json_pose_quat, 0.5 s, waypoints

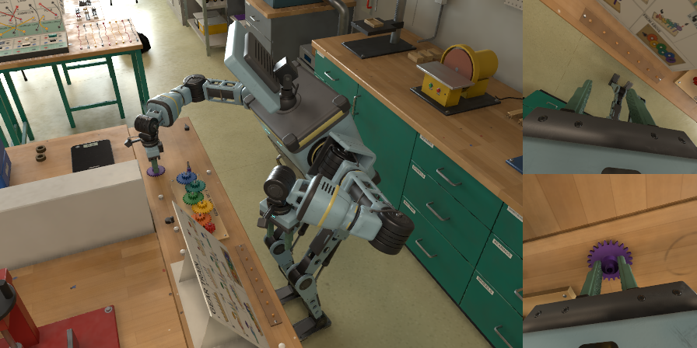R 532 -349 21, 0 1 -100, -9 -100 -1, 27. L 345 383 194, 0 0 -100, 31 -95 0, 60. Base. Camera 777 1168 1131, -34 -71 -62, -90 44 -1
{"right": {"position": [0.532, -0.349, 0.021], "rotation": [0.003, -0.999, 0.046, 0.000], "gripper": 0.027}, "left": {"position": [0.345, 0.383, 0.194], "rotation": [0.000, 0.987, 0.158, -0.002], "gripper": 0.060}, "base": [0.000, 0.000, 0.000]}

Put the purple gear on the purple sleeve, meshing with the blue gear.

{"right": {"position": [0.457, -0.223, 0.154], "rotation": [0.002, -0.998, 0.069, -0.001], "gripper": 0.016}, "left": {"position": [0.345, 0.383, 0.195]}}
